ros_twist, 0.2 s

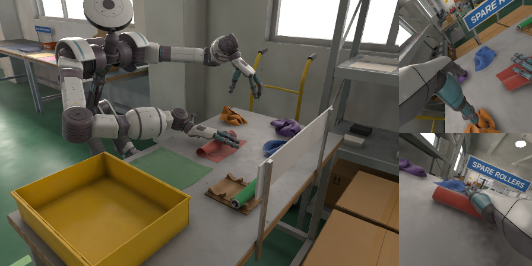R 849 30 813, 46 21 -86, 89 -5 46, 35, tips 70 128 92, 38 177 119, 6 191 125. L 823 263 1043, -1 0 -100, -100 -7 1, 119, tips 22 14 152, 30 -130 154, 6 -130 154. Base. Camera 1516 -961 1465, -56 71 -42, 78 62 1

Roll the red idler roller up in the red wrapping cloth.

right_twist: {linear: {x: 0.066, y: 0.006, z: 0.003}, angular: {x: 0.00, y: 0.00, z: 0.00}}
right_gripper: {position: 0.036}
right_thumb: {thumb_x: 0.000, thumb_y: 0.000, thumb_z: 0.000}
right_index: {index_x: 0.000, index_y: 0.000, index_z: 0.000}
right_middle: {middle_x: 0.000, middle_y: 0.006, middle_z: -0.012}
left_twist: {linear: {x: 0.000, y: 0.000, z: 0.000}, angular: {x: 0.00, y: 0.00, z: 0.00}}
left_gripper: {position: 0.119}
left_thumb: {thumb_x: 0.000, thumb_y: 0.000, thumb_z: 0.000}
left_index: {index_x: 0.000, index_y: 0.000, index_z: 0.000}
left_middle: {middle_x: 0.000, middle_y: 0.000, middle_z: 0.000}
cmd_vel: {linear: {x: 0.000, y: 0.000}, angular: {z: 0.00}}
